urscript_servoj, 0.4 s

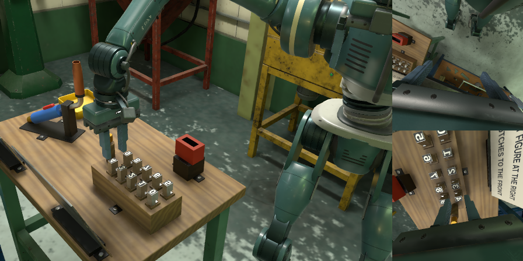R joints -50 131 14 78 -50 58 -74, 484 -474 129, 0 0 -100, 96 -27 0, 31. L joints 118 9 -77 103 -58 99 -80, 286 -34 368, 0 0 -100, 0 100 0, 110. Torso joints 373. Base. Camera 1014 -17 630, -75 -37 -54, -48 88 6
servoj([-0.8762, 2.2896, 0.2424, 1.3666, -0.8779, 1.0068, -1.2905]) # right
rq_move(184) # right
servoj([2.0635, 0.1599, -1.3434, 1.8012, -1.0200, 1.7285, -1.3973]) # left
rq_move(0) # left
set_torso([0.373])
set_base([0.000, 0.000, 0.0000])

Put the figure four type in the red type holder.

servoj([-0.9651, 2.2909, 0.2550, 1.3434, -0.8777, 0.9446, -1.2903]) # right
